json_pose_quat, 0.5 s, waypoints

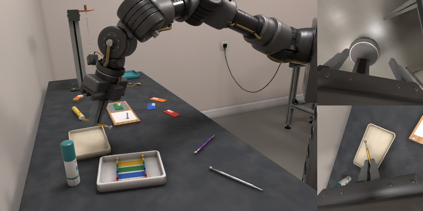R 599 -681 81, 13 -35 -93, -98 11 -18, 4. L 387 -12 159, 0 0 -100, 0 -100 0, 110. Camera 1071 -266 330, -84 -41 -34, -43 90 -4
{"right": {"position": [0.599, -0.681, 0.081], "rotation": [0.067, 0.641, -0.743, 0.179], "gripper": 0.004}, "left": {"position": [0.387, -0.012, 0.159], "rotation": [0.000, -1.000, 0.000, 0.000], "gripper": 0.110}}

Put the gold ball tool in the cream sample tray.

{"right": {"position": [0.589, -0.710, 0.047], "rotation": [0.062, 0.520, -0.830, 0.193], "gripper": 0.000}, "left": {"position": [0.387, -0.012, 0.158]}}
